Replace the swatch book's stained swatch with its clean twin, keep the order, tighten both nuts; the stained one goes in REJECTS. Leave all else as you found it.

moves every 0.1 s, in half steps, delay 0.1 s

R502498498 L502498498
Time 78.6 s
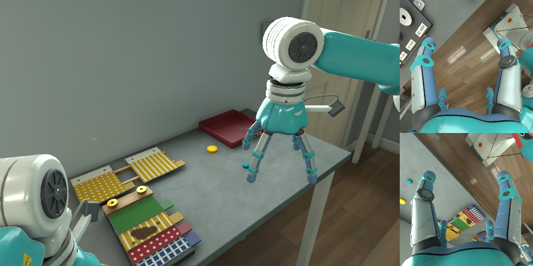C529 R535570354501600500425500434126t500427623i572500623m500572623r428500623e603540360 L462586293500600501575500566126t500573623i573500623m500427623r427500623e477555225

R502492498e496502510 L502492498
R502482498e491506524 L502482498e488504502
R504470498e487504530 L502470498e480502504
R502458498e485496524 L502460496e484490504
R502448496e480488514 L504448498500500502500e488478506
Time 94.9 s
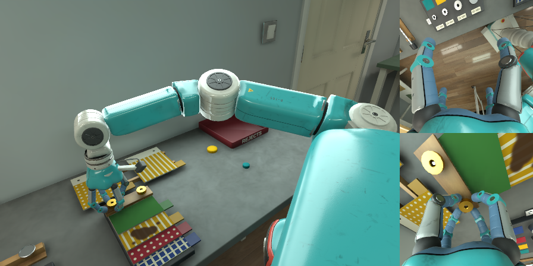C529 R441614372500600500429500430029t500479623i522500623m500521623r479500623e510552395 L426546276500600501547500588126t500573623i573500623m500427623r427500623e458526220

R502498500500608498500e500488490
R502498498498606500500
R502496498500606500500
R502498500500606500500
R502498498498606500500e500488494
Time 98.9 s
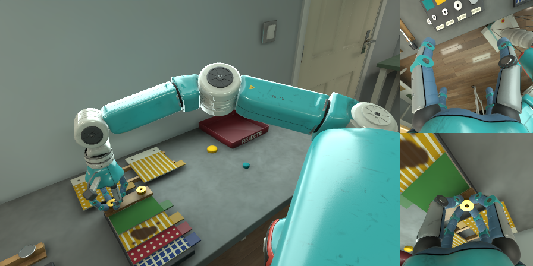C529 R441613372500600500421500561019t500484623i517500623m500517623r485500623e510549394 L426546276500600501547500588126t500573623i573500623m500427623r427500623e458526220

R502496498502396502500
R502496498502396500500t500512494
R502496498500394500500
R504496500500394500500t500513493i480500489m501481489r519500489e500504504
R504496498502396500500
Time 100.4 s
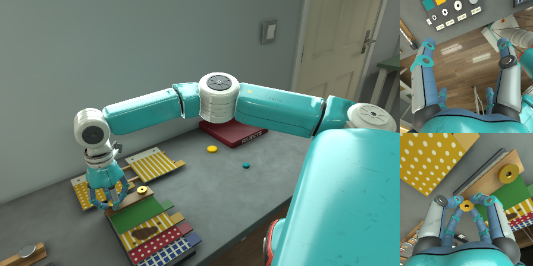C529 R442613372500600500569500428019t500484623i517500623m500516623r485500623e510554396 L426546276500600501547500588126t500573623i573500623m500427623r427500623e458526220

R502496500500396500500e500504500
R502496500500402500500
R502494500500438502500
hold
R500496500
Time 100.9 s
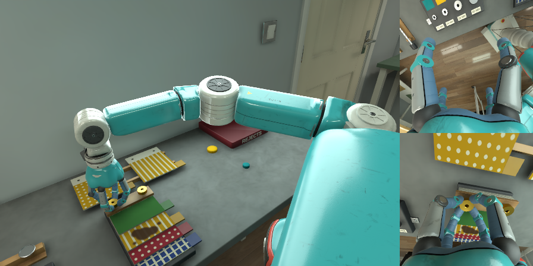C529 R442613372500600500600500505019t500484623i517500623m500516623r485500623e510556397 L426546276500600501547500588126t500573623i573500623m500427623r427500623e458526220

R500496500500500500500
hold
hold
R502496498500510500500t500509496i485500493m501485493r514500493
R502496498500524500500t500503499i495500498m500495498r505500498
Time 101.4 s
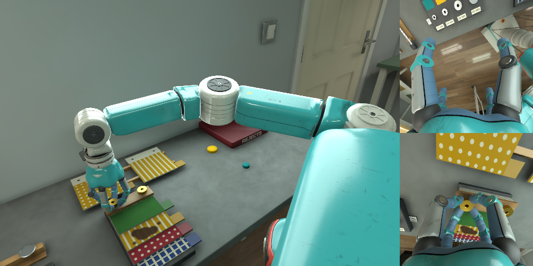C529 R442613372500600500600500507019t500484623i517500623m500516623r485500623e510556397 L426546276500600501547500588126t500573623i573500623m500427623r427500623e458526220

R502496500500556500500t500499500i501500500m500501500r499500500
R502496500500588500500t500498500i502500500m500502500r498500500e498490494
R502496498500602500500t500497500i503500500m500503500r497500500
R502496498498606500500t500497500i503500500m500503500r497500500
R502498500498608500500
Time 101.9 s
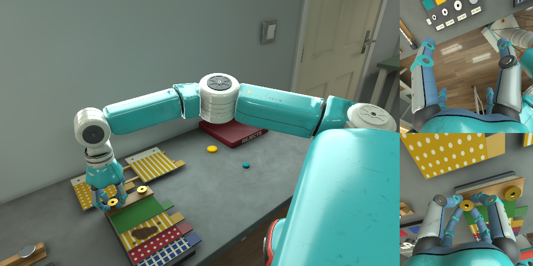C529 R442613372500600500586500448024t500481623i520500623m500519623r482500623e510555397 L426546276500600501547500588126t500573623i573500623m500427623r427500623e458526220

R502498500500608498500t500499499e500494494
R502498498500606498500t500499500r498500500
R500496498500606500500m500501500
R502498500500606500500t500499500e502492498
R502496500500606500500r499500500
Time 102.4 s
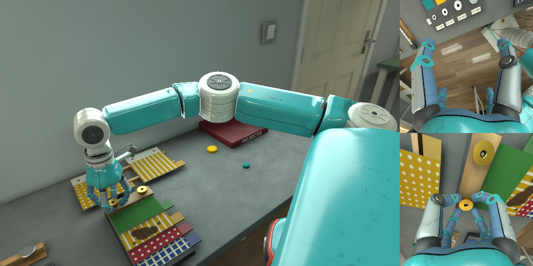C529 R442613372500600500491500400029t500479623i522500623m500521623r479500623e510553396 L426546276500600501547500588126t500573623i573500623m500427623r427500623e458526220

R502496500498606500500
R502496500498606500500e500488496
R502498500500608500500
R500496498500608500500
R502498498498606500500
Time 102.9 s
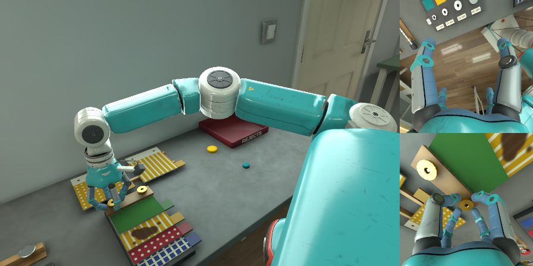C529 R442613372500600500416500446030t500478623i522500623m500522623r478500623e510551395 L426546276500600500547500588126t500573623i573500623m500427623r427500623e458526220

R502496500500606500500e502490496
R502496500500606500500
R502496498500606500500
R502498500498606500500e500488494
R500498500498606500500
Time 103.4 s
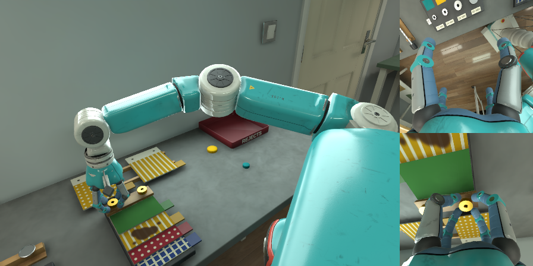C529 R442613372500600500409500542030t500478623i522500623m500522623r478500623e510549394 L426546276500600501547500588126t500573623i573500623m500427623r427500623e458526220

R502496498500606500500
R502498498500608500500
R502496500500608500500e500490492
R502496500498606500500
R502496498498606500500e500486490
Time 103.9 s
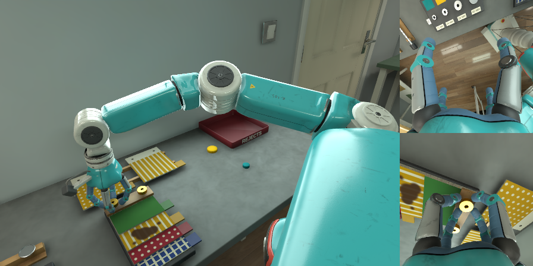C529 R442613372500600500488500599030t500478623i522500623m500522623r478500623e510546392 L426546276500600500547500588126t500573623i573500623m500427623r427500623e458526220

R502498500500606500500
R500496500500606500500
R502498498500600500500
R502496500500562500500
hold
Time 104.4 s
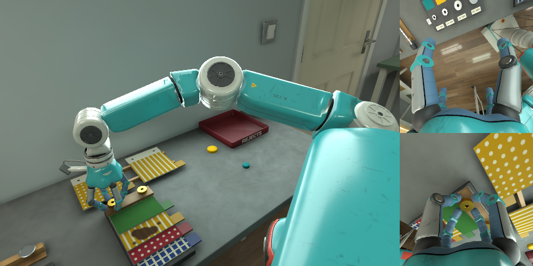C529 R442613372500600500580500560030t500478623i522500623m500522623r478500623e510543390 L426546276500600501547500588126t500573623i573500623m500427623r427500623e458526220

hold
R502498500500500500500
hold
Rt500503500i495500500m500496500r505500500
R500496498500498500500t500504500m500495500
R500498498500494500500t500504500i494500500m500495500r506500500
R502498498500482500500t500504501i494500500m500495500r506500500
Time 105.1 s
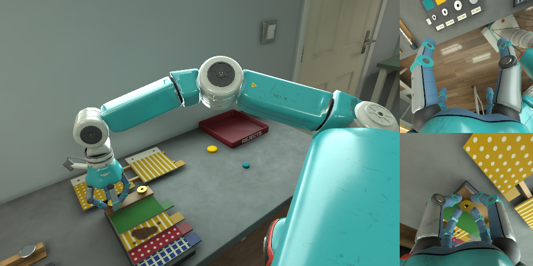C529 R442613372500600500582500558026t500480623i519500624m500519623r481500623e510544390 L426546276500600501547500588126t500573623i573500623m500427623r427500623e458526220

R502498500500464500500t500504500i499500499m500500499r501500499e500500500
R502498500500434502500t500505500i499500499m500500499
R502498500502408502500t500503498i492500497m500493497r508500497
R502498500502398500500t500508496i484500493m500484493r516500493
R502498500502396500500t500512493i478500489m500477489r522500489e498512506
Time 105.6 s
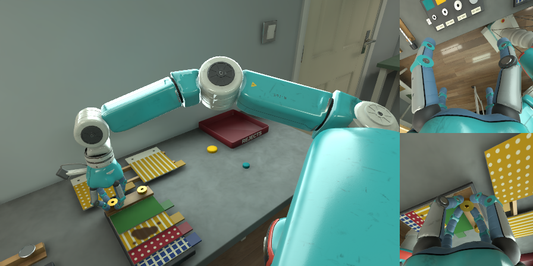C529 R442613372500600500536500593021t500484623i517500624m500519623r483500623e510545392 L426546276500600501547500588126t500573623i573500623m500427623r427500623e458526220

R500498500500396500500t500513493i477500488m500478489r522500488
R500496500500396500500t500513493i478500488e498510504
R500496500500394500500
R500496500502394500500
R500496500500396502500e498504504
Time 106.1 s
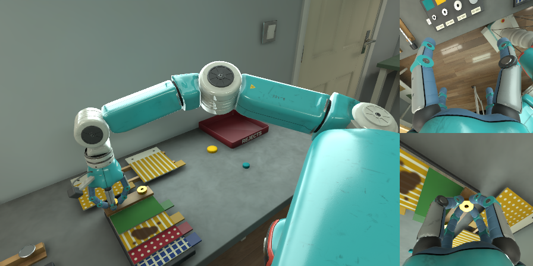C529 R442613372500600500442500581019t500485623i516500624m500517623r484500623e510548393 L427546276500600501547500588126t500573623i573500623m500427623r427500623e458526220

R500496500500396502500
R500496500502394500500
R500496500502394500500
R500496498500396500500e502508504
R502496498500396500500
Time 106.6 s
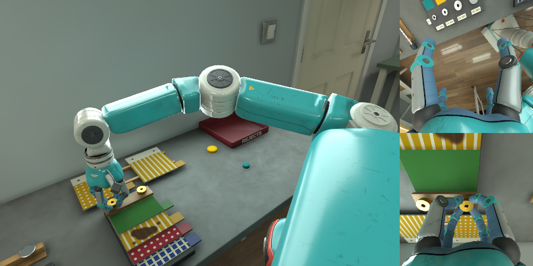C529 R442613372500600500400500495019t500485623i516500624m500517623r484500623e510550395 L426546276500600501547500588126t500573623i573500623m500427623r427500623e458526220

R500496498500394500500
R500496498500394500500e500506500
R502496498502394502500
R502496498502394502500
R502496500500394500500
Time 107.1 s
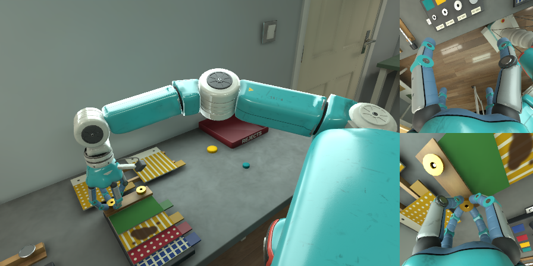C529 R441613372500600500441500419019t500485623i516500624m500517623r484500623e510552395 L426546276500600501547500588126t500573623i573500623m500427623r427500623e458526220

R502496498500396500500e502504502
R504496498502396500500
R504496498502394500500
R502496500500394500500e502504502
R502496500500394500500
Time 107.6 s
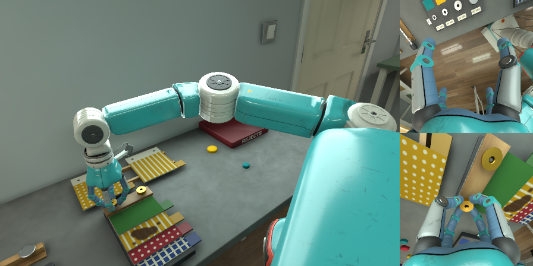C529 R441612372500600500536500407019t500485623i516500624m500517623r484500623e510554396 L426546276500600501547500588126t500573623i573500623m500427623r427500623e458526220

R502496500502396502500
R502496498500396502500
R504496500500394500500e502502500
R504496500502402500500m499479489
R502496500502440502500m499480489
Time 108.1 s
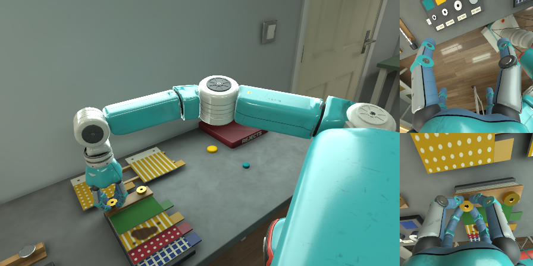C529 R441612372500600500599500489019t500485623i516500624m500517623r484500623e510556396 L426546276500600501547500588126t500573623i573500623m500427623r427500623e458526220

R502496500500478500500m499480489
Rm499479489
Rm499480489
R502496498500502502500t500510495i484500492m499484492r517500492
R502496498500508502500t500503499i494500498m500494498r506500498
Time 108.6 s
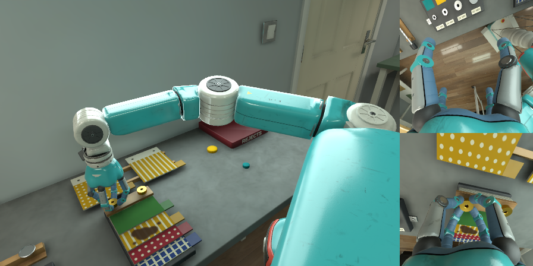C529 R441612372500600500600500507019t500485623i516500624m500517623r484500623e509556396 L426546276500600501547500588126t500573623i573500623m500427623r427500623e458526220

R502496500500522500500t500499500i501500500m500501500r499500500
R502496500500558500500t500498500i502500500m500502500r498500500
R502498498498590500500t500497499i503500499m500503499r497500499e502492498
R502498500498604500500t500496499i504500499m500504499r496500499
R502496500500606500500t500496500i505500500m500504500
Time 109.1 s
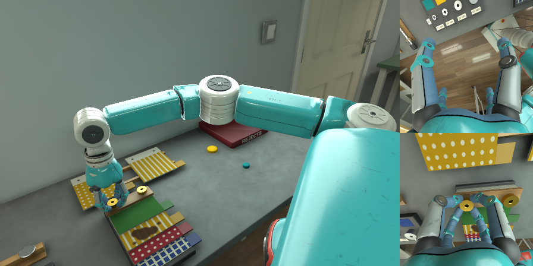C529 R441612372500600500594500466024t500482623i519500624m500519623r481500624e510555397 L426546276500600501547500588126t500573623i573500623m500427623r427500623e458526220

R502496498500606500500i503500500m500502500
R502496498500606500500e498496496
R502498498498606500500
R500498500498606500500e498490494
R502498500500608500500
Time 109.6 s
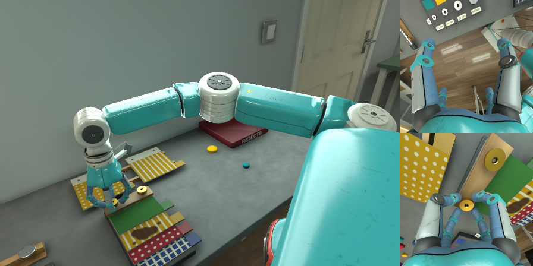C529 R442612372500600500522500402031t500478623i522500623m500522623r478500623e510554396 L426546276500600501547500588126t500573623i573500623m500427623r427500623e458526220

R502496498500608500500i499500500
R502496500498606500500
R502496500498606500500e500492498
R502496500500608500500
R502496498500606500500
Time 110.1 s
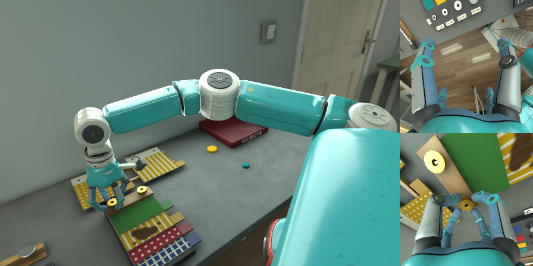C529 R441612372500600500422500437031t500478623i522500623m500522623r478500623e510551395 L426546276500600501547500588126t500573623i573500623m500427623r427500623e458526220

R502498498498606500500e500492496
R500498500498606500500
R502496500498606500500
R502496500500606500500e502488494
R502496500500608500500
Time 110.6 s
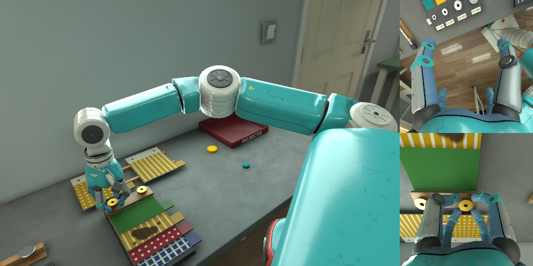C529 R441612372500600500403500523031t500478623i522500623m500522623r478500623e510550395 L426546276500600501547500588126t500573623i573500623m500427623r427500623e458526220

R502498498498608500500
R502498500498606500500e500490494
R502496500500606500500
R500496498500606500500
R502496498498606500500e498488490
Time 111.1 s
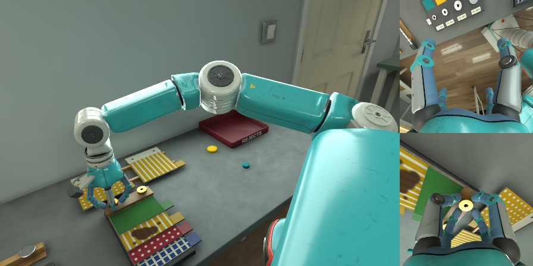C529 R442612372500600500477500597031t500478623i522500623m500522623r478500623e510547392 L426546276500600501547500588126t500573623i573500623m500427623r427500623e458526220

R502496500498606500500
R502496500500606500500
R502498500500608500500
R502498498500600500500e502488488
R502498498500562500500
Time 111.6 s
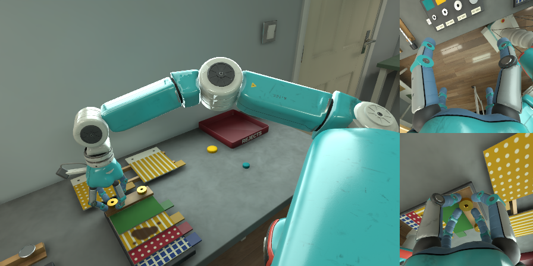C529 R442612372500600500570500571031t500478623i522500623m500522623r478500623e510543390 L426546276500600501547500588126t500573623i573500623m500427623r427500623e458526220

hold
hold
hold
R502498500500498500500t500505500i494500500m500495500r505500500
R502498502500494500500
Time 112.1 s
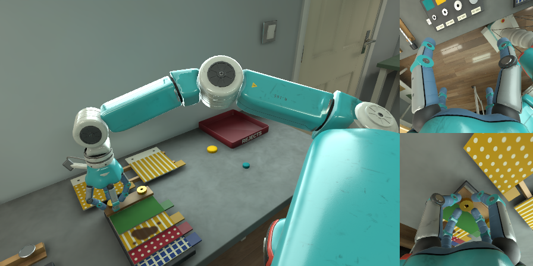C529 R442612372500600500582500558029t500479623i521500624m500522623r479500623e510543389 L426546276500600501547500588126t500573623i573500623m500427623r427500623e458526220

R500498502500480500500t500505500i494500500m500495500
R500496500500464500500t500505500i494500499m500495500r505500500
R502496500500436500500t500500499i494500500m500497500r501500500
R502496500500410500500t500503498i494500497m500495497r506500497
R502498500500398500500t500508495i487500493m500487493r514500493e502508508
